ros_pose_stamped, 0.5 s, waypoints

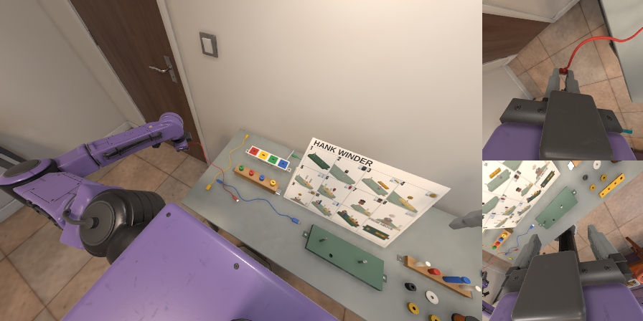R 380 -329 384, 0 0 -100, -48 -88 0, 94. L 382 521 125, 24 26 -93, -60 -71 -36, 15. Base. Camera 110 39 712, 48 30 -82, 53 -85 0
right_pose: {position: {x: 0.3800, y: -0.3288, z: 0.3845}, orientation: {x: -0.968, y: 0.250, z: -0.001, w: 0.000}}
right_gripper: {position: 0.0940}
left_pose: {position: {x: 0.3820, y: 0.5210, z: 0.1254}, orientation: {x: -0.923, y: 0.339, z: -0.067, w: 0.168}}
left_gripper: {position: 0.0148}
base: {forward: 0.0000, left: 0.0000, turn_left: 0.000}

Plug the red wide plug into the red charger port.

right_pose: {position: {x: 0.3802, y: -0.3297, z: 0.3838}, orientation: {x: -0.968, y: 0.250, z: 0.000, w: 0.000}}
left_pose: {position: {x: 0.5144, y: 0.3539, z: 0.1305}, orientation: {x: -0.959, y: 0.116, z: -0.249, w: 0.066}}
left_gripper: {position: 0.0000}
base: {forward: 0.0000, left: 0.0000, turn_left: -0.001}
